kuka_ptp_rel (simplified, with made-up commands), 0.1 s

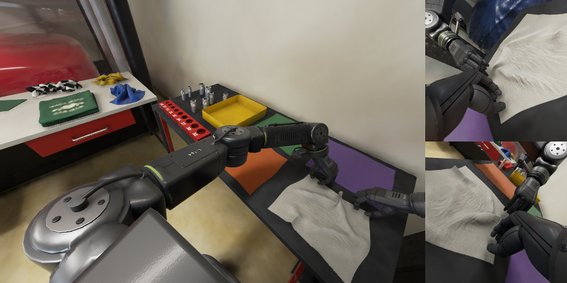R joints 91 53 -108 82 128 -52 -64, 552 -240 30, -1 1 -100, 26 97 0, 14, tips 13 26 104, 18 52 105, 3 53 105, -10 53 102, -23 55 92. L joints 78 -2 -82 40 109 -65 -75, 593 -102 28, 12 -4 -99, 26 97 -1, 14, tips 13 -26 105, 18 -53 106, 3 -52 105, -11 -53 102, -23 -55 92. Torso joints 585. Base. Head 36 44. Camera 121 47 509, 58 43 -69, 59 -81 0

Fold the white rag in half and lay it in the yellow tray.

R: PTP_REL {A1 -0.41, A2 -0.11, A3 0.08, A4 -0.30, A5 0.07, A6 0.13, A7 -0.34}
R: GRIP(13.8)
L: PTP_REL {A1 -0.22, A2 -0.42, A3 -0.09, A4 -0.83, A5 0.15, A6 0.09, A7 -0.56}
L: GRIP(13.8)
